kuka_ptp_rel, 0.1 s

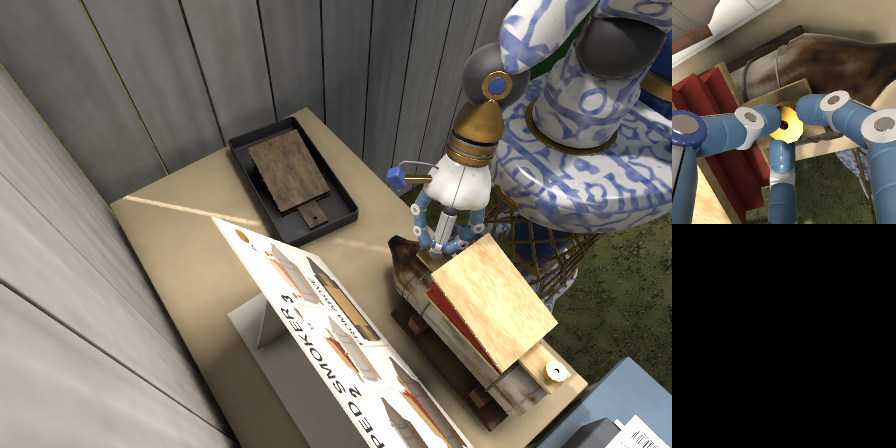R joints -33 12 -31 138 55 22 97, 433 77 160, 30 22 -93, -74 -55 -37, 15, tips 0 -11 142, 16 8 146, -16 8 145. Torso joints 544. Base. Camera 731 279 719, -29 -47 -83, -85 53 -1

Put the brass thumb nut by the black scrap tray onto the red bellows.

PTP_REL {A1 3.44, A2 0.06, A3 2.01, A4 0.19, A5 3.23, A6 1.36, A7 -8.08}
GRIP(14.2)
SET_thumb({thumb_x 0.0, thumb_y -2.1, thumb_z 0.1})
SET_index({index_x 2.2, index_y 2.1, index_z 0.1})
SET_middle({middle_x -2.0, middle_y 1.1, middle_z 0.1})
